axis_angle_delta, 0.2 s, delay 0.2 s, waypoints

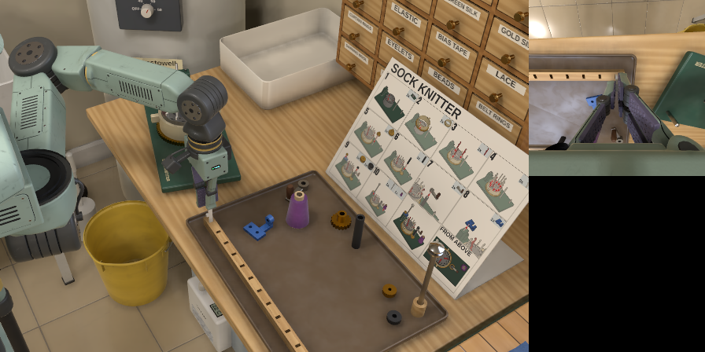R 544 55 88, 0 0 -100, -3 100 0, 3. Base. Camera 195 -811 1016, 35 64 -68, 88 -47 2

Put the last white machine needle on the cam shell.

position: 0.5 0.9 5.0; rotation: 0.03 -0.03 1.00 6.6; gripper: 0.0
base: -0.1 0.0 0.0
